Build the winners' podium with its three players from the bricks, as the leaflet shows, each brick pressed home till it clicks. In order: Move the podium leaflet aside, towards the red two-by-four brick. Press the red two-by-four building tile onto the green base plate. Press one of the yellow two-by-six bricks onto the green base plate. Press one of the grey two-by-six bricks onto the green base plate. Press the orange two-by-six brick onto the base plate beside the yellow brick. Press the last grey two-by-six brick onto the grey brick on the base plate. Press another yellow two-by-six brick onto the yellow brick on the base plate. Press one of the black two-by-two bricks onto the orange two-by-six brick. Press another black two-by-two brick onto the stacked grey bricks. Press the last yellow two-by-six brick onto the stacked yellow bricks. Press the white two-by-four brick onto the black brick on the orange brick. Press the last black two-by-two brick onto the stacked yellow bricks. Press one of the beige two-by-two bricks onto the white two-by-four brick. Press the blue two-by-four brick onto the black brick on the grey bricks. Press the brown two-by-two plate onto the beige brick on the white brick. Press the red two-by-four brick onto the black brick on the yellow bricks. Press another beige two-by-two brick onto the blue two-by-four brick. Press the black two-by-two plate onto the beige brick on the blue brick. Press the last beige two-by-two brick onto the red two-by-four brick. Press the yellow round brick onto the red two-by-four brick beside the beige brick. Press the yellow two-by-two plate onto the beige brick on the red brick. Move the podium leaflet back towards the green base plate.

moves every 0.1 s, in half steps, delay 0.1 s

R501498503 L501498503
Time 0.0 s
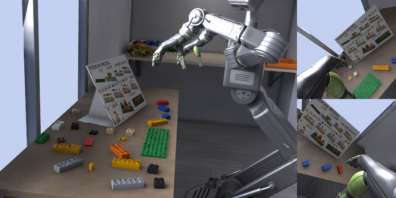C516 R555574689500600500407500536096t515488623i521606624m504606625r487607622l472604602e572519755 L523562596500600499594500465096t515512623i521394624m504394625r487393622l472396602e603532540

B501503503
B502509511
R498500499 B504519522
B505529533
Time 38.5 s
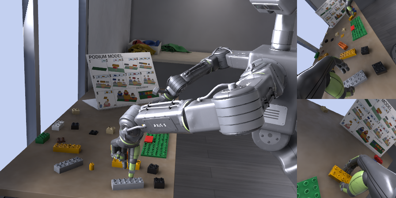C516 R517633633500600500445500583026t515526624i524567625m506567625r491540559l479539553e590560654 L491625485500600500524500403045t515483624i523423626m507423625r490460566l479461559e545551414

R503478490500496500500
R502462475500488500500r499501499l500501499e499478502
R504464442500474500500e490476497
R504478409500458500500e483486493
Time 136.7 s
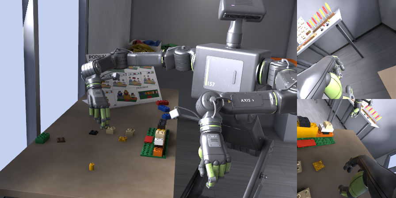C516 R457620573500600500541500409044t515517624i524577625m507577625r490540566l479539560e467571664 L545620462500600500489500599028t516483607i516423607m506456574r490460566l478461560e618566504

hold
hold
R503496497
hold
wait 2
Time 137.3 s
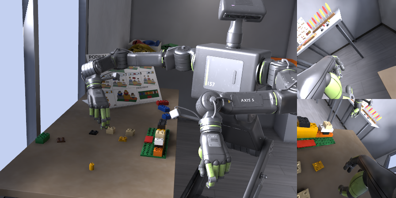C516 R457619572500600500541500409044t515517624i524577625m507577625r490540566l479539560e467571664 L545620462500600500489500599028t516483607i516423607m506456574r490460566l478461560e618566504

B500500499
B501502494
B501506486
B502509477
B502512470
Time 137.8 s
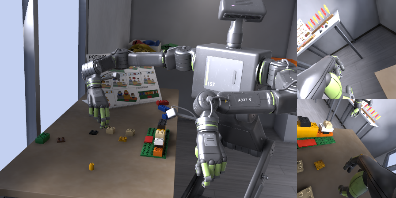C516 R457620576500600500537500407044t515517624i524577625m507577625r490540566l479539560e470571667 L540620463500600500493500600028t516483607i516423607m506456574r490460566l478461560e615566502

B503515464
B504518457
B504520450
B505522444
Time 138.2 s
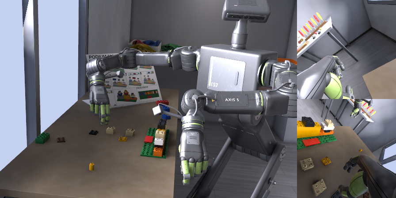C516 R457619588500600500526500403044t515517624i524577625m507577625r490540566l479539560e482571677 L526620465500600500505500600028t516483607i516423607m506456574r490460566l478461560e605566494

B506524438
B506526433
B507528428
B507530425
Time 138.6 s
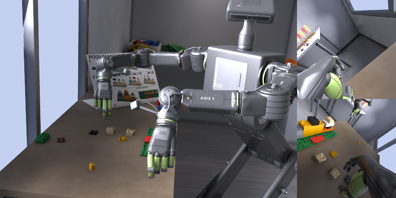C516 R460619607500600500506500400044t515517624i524577625m507577625r490540566l479539560e502571689 L503620473500600500525500597028t516483607i516423607m506456574r490460566l478461560e586566486

B508531422
B508532419
B508533417
B508533416
